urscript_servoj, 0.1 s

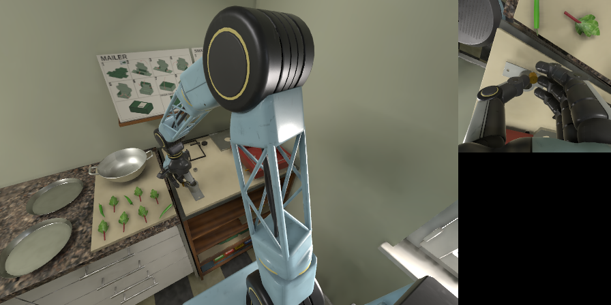R joints -1 16 14 119 -10 42 -7, 605 114 107, 8 -3 -100, 88 48 6, 13, tips 0 -22 175, 30 10 177, 0 15 178, -30 11 177. Torso joints 471. Camera 17 166 724, 70 -35 -63, -45 -89 0
servoj([-0.0220, 0.2739, 0.2386, 2.0699, -0.1747, 0.7385, -0.1217])
rq_move(232)
set_thumb([0.000, -0.022, 0.175])
set_index([0.030, 0.010, 0.177])
set_middle([0.000, 0.015, 0.178])
set_ring([-0.030, 0.011, 0.177])
set_torso([0.471])

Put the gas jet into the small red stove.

servoj([0.0545, 0.2284, 0.2219, 2.0582, -0.1387, 0.7879, -0.2251])
rq_move(255)
set_thumb([0.000, -0.017, 0.173])
set_index([0.030, 0.011, 0.177])
set_middle([0.000, 0.008, 0.176])
